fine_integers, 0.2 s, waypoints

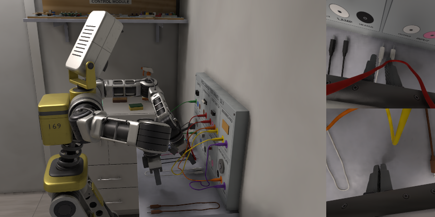R 309 -190 35, 16 -2 -99, -13 -99 0, 3. L 487 -82 51, 54 -7 -84, -12 -99 0, 20. Base. Camera 91 -1164 685, 22 92 -32, 97 -23 1
30940,-18990,3546,31191,-1970,2573,260,48737,-8181,5083,29705,-1862,8871,1959,0,0,0

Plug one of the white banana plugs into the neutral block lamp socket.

30944,-18971,3544,31195,-1970,2575,630,49639,-8638,5296,29552,-1833,9252,1960,21,-1,0
